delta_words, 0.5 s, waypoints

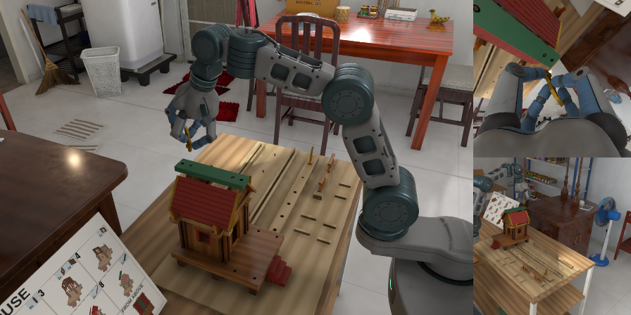R -134 494 809, -32 94 14, -80 -34 48, 40, tips 0 -29 157, 11 0 150, 0 30 158, -11 0 149. Base. Camera 870, -1 57 82, 100 2 0

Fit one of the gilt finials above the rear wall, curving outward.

R left 21 down 21 near 14 tipaway 2 ccw 5 close 1t500499500i494500497m500500500r505500497 B500500501
